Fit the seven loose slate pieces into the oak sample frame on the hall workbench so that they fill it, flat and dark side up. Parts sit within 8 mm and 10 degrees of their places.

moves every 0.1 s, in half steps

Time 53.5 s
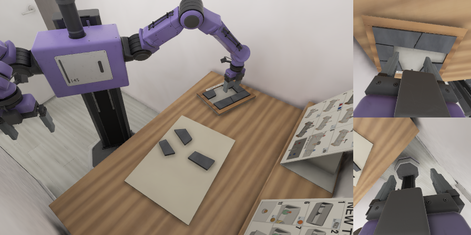C547 R390624348500600500405500469094e321554394 L573677472501600500413501451068e512571454

L403496386e433452429
L403498383e431458433
L401500384e429464437
L404502384e428468438
L404502384e425472441
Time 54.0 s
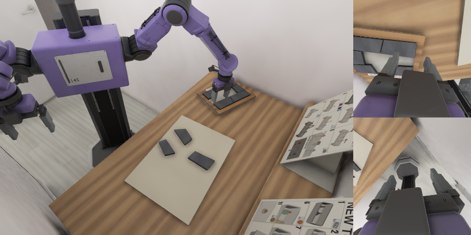C547 R390624348500600500405500469094e321554394 L555677450500600500413500451068e498562441

L404500384e423476445
L404500384498502501500e420480448
L404500384
L404500384
L406502386
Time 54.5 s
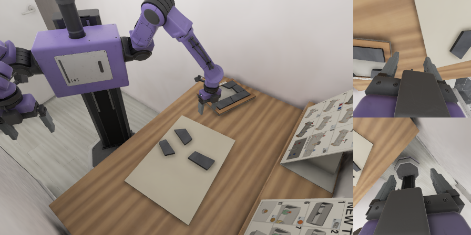C547 R390624348500600500405500469094e321554394 L536677428500600500412500452068e483559431

L406504386
L406508386e419504456
L406512386
L410522390
L415532399
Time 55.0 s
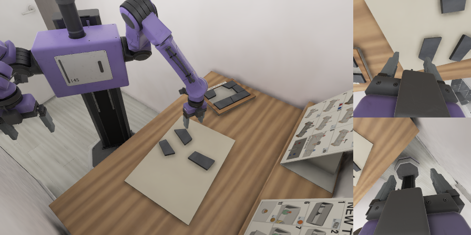C547 R390624348500600500405500469094e321554394 L518679407500600500412500452068e467560422

L434540422
L457544447
L478534472
hold
hold
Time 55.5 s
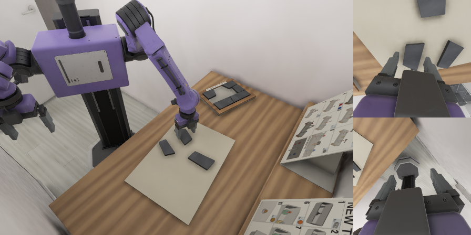C547 R390624348500600500405500469094e321554394 L511686399500600500412500452068e464564417

L499502498500502500500
L499500498
hold
L500502500
L499514498
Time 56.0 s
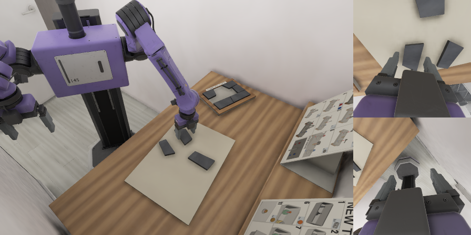C547 R390624348500600500405500469094e321554394 L511686399500600500412500453068e464564417

L497526500
L497530500
L500526500
L500516500
hold
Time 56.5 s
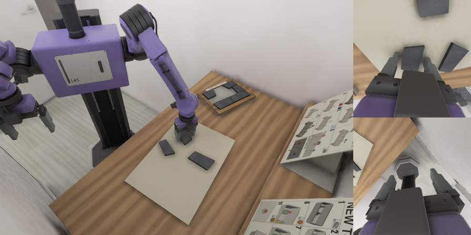C547 R390624348500600500405500469094e321554394 L511690399500600500412500453068e467566416

hold
L498500501500498500460
L500500500500498500460
L500500500500500500460
L500500500500500500490e492504494
